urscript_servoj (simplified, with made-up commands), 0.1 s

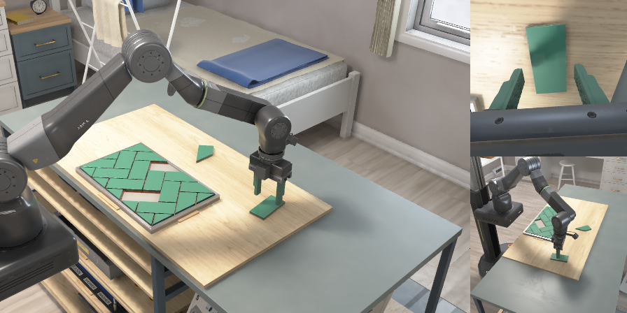R joints 22 63 52 0 65 -31, 655 -313 59, 0 0 -100, 15 -99 0, 62. Torso joints 457. Base. Camera -312 -1179 970, 59 62 -52, 73 -68 3
servoj([0.3876, 1.0948, 0.9024, 0.0013, 1.1411, -0.5346])
rq_move(111)
set_torso([0.457])
set_base([0.000, 0.000, 0.0000])

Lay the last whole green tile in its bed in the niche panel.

servoj([0.3869, 1.0962, 0.9030, 0.0008, 1.1371, -0.5360])
set_base([0.000, 0.000, -0.0001])
